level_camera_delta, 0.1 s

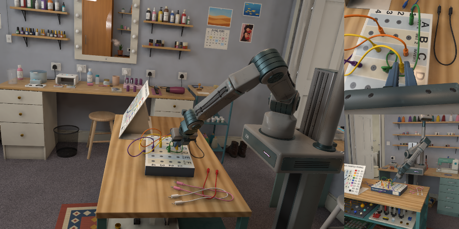R 73 503 1177, -21 77 60, 95 0 32, 11. Base. Camera 1393, 3 29 96, 100 -9 0

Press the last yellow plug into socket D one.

R502502492496500499489
